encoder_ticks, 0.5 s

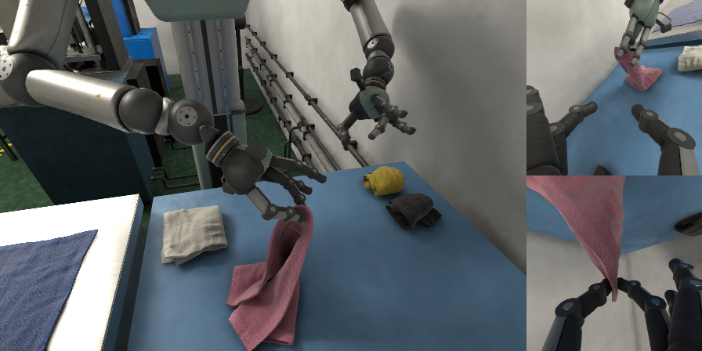R joints 39 23 -66 93 -20 -28 -37, 595 117 1045, 52 67 -53, -78 62 3, 0, tips 0 -9 145, 23 78 145, 0 8 148, -23 78 145. L joints -49 50 16 120 -15 13 93, 429 310 1070, 78 -55 -31, -62 -57 -54, 45, tips 0 33 145, 23 -99 133, 0 -30 147, -23 -98 133. Torso joints 936. Base. Camera 904 4 1378, -77 14 -62, 19 98 -2
2497,2310,1295,3108,1817,1735,1631,0,0,-9,145,23,78,145,0,8,148,-23,78,145,1487,2619,2226,3412,1879,2200,3106,45,0,33,145,23,-99,133,0,-30,147,-23,-98,133,936,0,0,2048

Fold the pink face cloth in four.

2486,2219,1289,2999,1830,1745,1670,0,0,17,130,23,78,145,0,-31,122,-23,77,145,1486,2619,2228,3413,1879,2199,3107,45,0,33,145,23,-102,129,0,-31,147,-23,-102,129,935,0,0,2048
